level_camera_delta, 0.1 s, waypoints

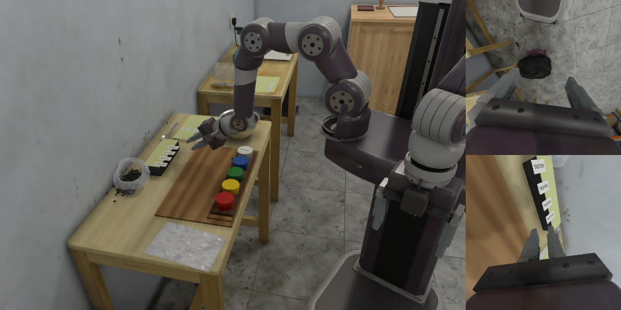R -168 685 1117, -78 55 30, -51 -83 20, 20. L 280 475 457, 0 100 0, 77 0 -63, 94. Base. Camera 755, -2 55 83, 100 4 0

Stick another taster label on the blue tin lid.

R487507504504491512500 L500500500 B500500500
